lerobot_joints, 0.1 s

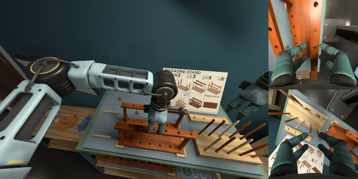R joints 80 74 -59 105 93 -111 -89, 431 -372 1086, 0 1 -100, -50 87 0, 27, tips 19 -21 131, 19 22 131, -19 21 131, -19 -21 131. L joints 104 11 -95 102 -78 85 -90, 367 -46 1019, 0 0 -100, -100 0 0, 32, tips 19 24 132, 19 -24 131, -19 -24 131, -19 24 131. Torso joints 709. Base. Head 7 41. Camera 137 9 1417, 75 10 -66, 13 -99 0
{"right_j1.pos": 79.9, "right_j2.pos": 73.8, "right_j3.pos": -58.6, "right_j4.pos": 105.0, "right_j5.pos": 93.0, "right_j6.pos": -111.3, "right_j7.pos": -88.6, "right_grip.pos": 24, "right_thumb_x.pos": 18.6, "right_thumb_y.pos": -21.1, "right_thumb_z.pos": 130.7, "right_index_x.pos": 18.6, "right_index_y.pos": 22.1, "right_index_z.pos": 131.0, "right_middle_x.pos": -18.6, "right_middle_y.pos": 21.0, "right_middle_z.pos": 131.1, "right_ring_x.pos": -18.6, "right_ring_y.pos": -21.4, "right_ring_z.pos": 131.4, "left_j1.pos": 103.9, "left_j2.pos": 10.9, "left_j3.pos": -94.9, "left_j4.pos": 102.3, "left_j5.pos": -77.5, "left_j6.pos": 84.7, "left_j7.pos": -89.8, "left_grip.pos": 29, "left_thumb_x.pos": 18.6, "left_thumb_y.pos": 24.0, "left_thumb_z.pos": 131.6, "left_index_x.pos": 18.6, "left_index_y.pos": -24.0, "left_index_z.pos": 131.3, "left_middle_x.pos": -18.6, "left_middle_y.pos": -24.2, "left_middle_z.pos": 131.2, "left_ring_x.pos": -18.6, "left_ring_y.pos": 24.2, "left_ring_z.pos": 131.3, "t1.pos": 708.8, "forward.pos": 0.0, "left.pos": 0.0, "turn_left.pos": 0.0, "pan.pos": 7.5, "tilt.pos": 41.0}

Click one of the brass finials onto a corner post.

{"right_j1.pos": 79.9, "right_j2.pos": 73.8, "right_j3.pos": -58.6, "right_j4.pos": 104.9, "right_j5.pos": 93.0, "right_j6.pos": -111.2, "right_j7.pos": -88.7, "right_grip.pos": 24, "right_thumb_x.pos": 18.6, "right_thumb_y.pos": -21.9, "right_thumb_z.pos": 130.7, "right_index_x.pos": 18.6, "right_index_y.pos": 21.7, "right_index_z.pos": 130.9, "right_middle_x.pos": -18.6, "right_middle_y.pos": 21.3, "right_middle_z.pos": 131.2, "right_ring_x.pos": -18.6, "right_ring_y.pos": -21.3, "right_ring_z.pos": 131.4, "left_j1.pos": 107.4, "left_j2.pos": 10.7, "left_j3.pos": -92.9, "left_j4.pos": 97.5, "left_j5.pos": -73.1, "left_j6.pos": 90.1, "left_j7.pos": -85.0, "left_grip.pos": 21, "left_thumb_x.pos": 18.6, "left_thumb_y.pos": 20.7, "left_thumb_z.pos": 130.7, "left_index_x.pos": 18.6, "left_index_y.pos": -20.7, "left_index_z.pos": 130.8, "left_middle_x.pos": -18.6, "left_middle_y.pos": -20.1, "left_middle_z.pos": 130.8, "left_ring_x.pos": -18.6, "left_ring_y.pos": 20.2, "left_ring_z.pos": 130.9, "t1.pos": 708.8, "forward.pos": -0.2, "left.pos": 0.0, "turn_left.pos": 0.0, "pan.pos": 7.5, "tilt.pos": 41.0}
